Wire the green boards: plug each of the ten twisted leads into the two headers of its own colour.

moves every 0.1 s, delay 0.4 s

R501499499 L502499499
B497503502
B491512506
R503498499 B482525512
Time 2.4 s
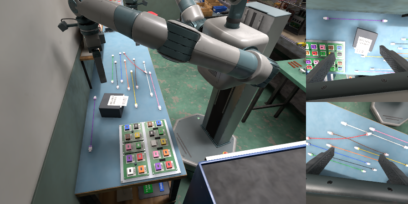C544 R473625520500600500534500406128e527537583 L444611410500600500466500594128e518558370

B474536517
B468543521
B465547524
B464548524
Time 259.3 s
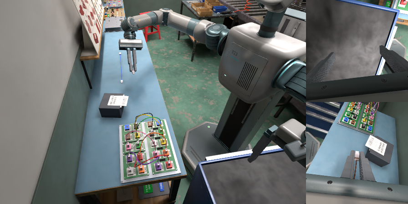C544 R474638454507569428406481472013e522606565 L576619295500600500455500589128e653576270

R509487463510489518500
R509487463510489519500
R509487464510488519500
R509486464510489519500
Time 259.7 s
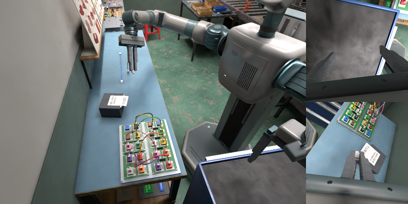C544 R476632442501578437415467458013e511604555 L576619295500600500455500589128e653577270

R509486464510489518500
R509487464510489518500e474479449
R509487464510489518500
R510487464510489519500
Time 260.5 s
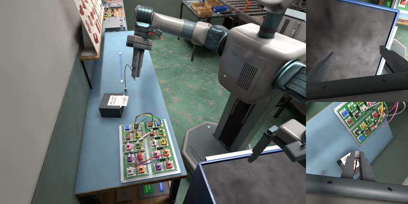C544 R481623417479587456448452429013e491593524 L576619295500600500455500589128e653577270

R517516477510489518500
R522530483510489519500
R526543489510488519500
R529551493510488518500e494512458
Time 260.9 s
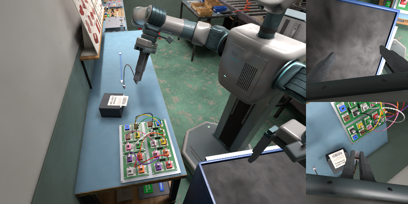C544 R484620405465586463469453417013e486586506 L576619295500600500455500589128e653577270

R529555495511489518500
R529555494511489517500e497512446
R526551493511490513500e500507447
R520546492511491508500e501507456
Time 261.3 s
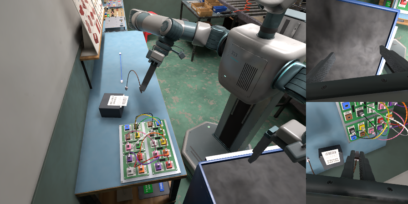C544 R491631398451581469491459409013e483587492 L576619295500600500455500589128e653577270

R511537491512493499500e501506473
R502529490512495492500
R495523489513496486500
R492520488512497485500
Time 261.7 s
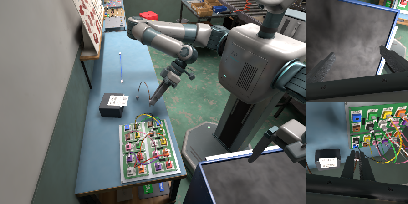C544 R500649395440575472509472405013e482591474 L576619295500600500455500589128e653577270

R491520490509498487500
R492520492506499491500
R494517496
R496513499
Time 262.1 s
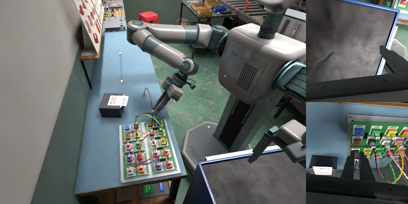C544 R500660391449584481513485402013e482592471 L576619295500600500455500589128e653577270

R498507500
R500503501500500500500
hold
hold
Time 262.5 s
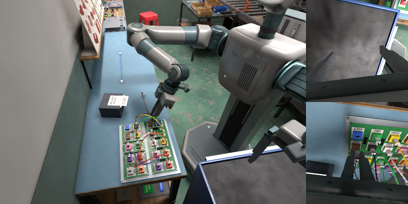C544 R497666389458590486513491401013e482596470 L576619295500600500455500589128e653577270

hold
hold
R500499502
R500499503
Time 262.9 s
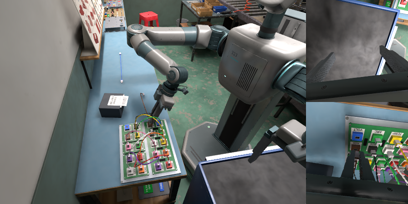C544 R497668388458590486513491401013e482597470 L576619295500600500455500589128e653577270

hold
hold
hold
hold
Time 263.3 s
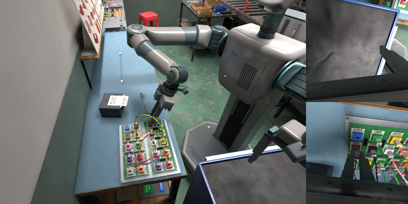C544 R497668388458590486513491401013e482597470 L576619295500600500455500589128e653577270

R500503501
R501506501
R501508501
R500507501
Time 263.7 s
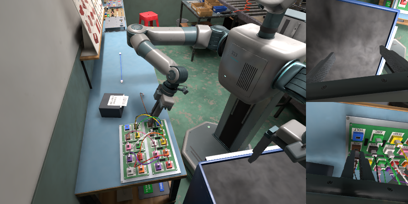C544 R497668389458590486513491401013e482597471 L576619295500600500455500589128e653577270

R498505503
R496503506
R496503506502500505500
R498503505504500510500
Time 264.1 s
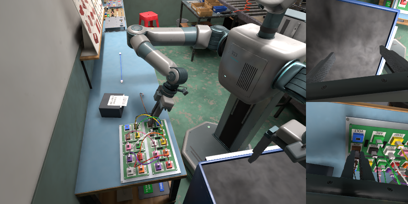C544 R497670389458590486513491401013e482598470 L576619295500600500455500589128e653577270

R499502502505500514500
R500503502506500514500
R499504501504500510500
R499506501
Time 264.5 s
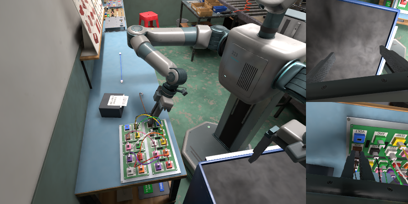C544 R496671390456589486514491401013e482599469 L576619295500600500455500589128e653577270

R499507501501501501500
R499508500
hold
hold
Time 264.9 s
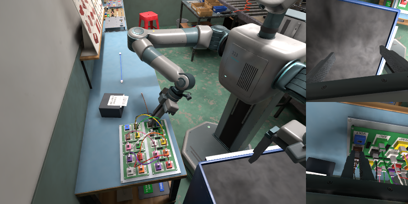C544 R497671389444582491515499401013e483598461 L576619295500600500455500589128e653577270

R499507501
hold
hold
R498510501
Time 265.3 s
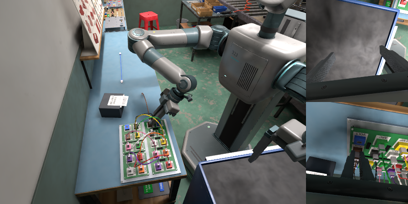C544 R497672389443582492514500401013e484598459 L576619295500600500455500589128e653577270

R498513501
R497514501500499498500
hold
R498508501501500498500
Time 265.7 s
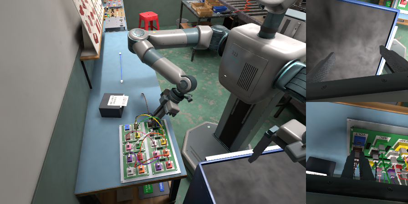C544 R497672389443582492514500401013e484599459 L576619295500600500455500589128e653577270

R499504501501500499500
R500501501
R500498501500500500500
hold
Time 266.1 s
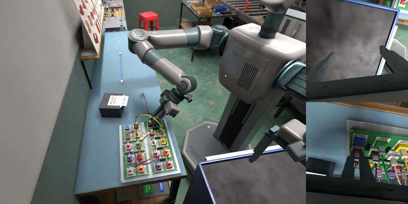C544 R497673389443581491515500401013e483599460 L576619295500600500455500589128e653577270

hold
hold
R500498501499500500511
hold
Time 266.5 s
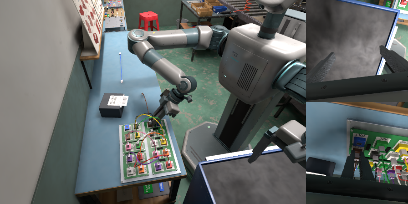C544 R497673389443582492514500401013e484599459 L576619295500600500455500589128e653577270

hold
hold
R502498501
R504495502
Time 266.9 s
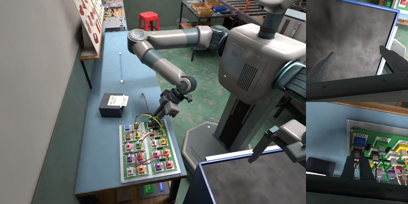C544 R497672389443582492514500401024e483599460 L576619295500600500455500589128e653577270

R508488503e504483493
R514479504e506468490
R518471506500503499503e506462491
R519467510499506498500e508457494
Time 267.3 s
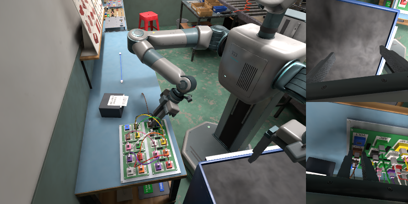C544 R497672389443582491514500401024e484599459 L576619295500600500455500589128e653577270

R514469515498511496500e508461500
R508472518496516494500e504467511
R503476521495519493500
R500478522495521492500
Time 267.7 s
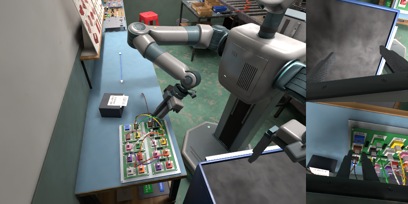C544 R502664391443582493512499401027e485587457 L576619295500600500455500589128e653577270

R498479522495521492500
R498480522495521492500
R498480522495521492500
R499479522495521493500
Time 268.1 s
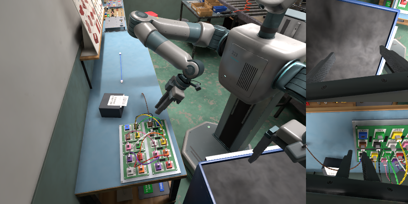C544 R504655397449586499491494401027e487578461 L576619295500600500455500589128e653577270

R499479522495521493500
R499479522495521492500
R497482523495522492500
R495485525495521492500
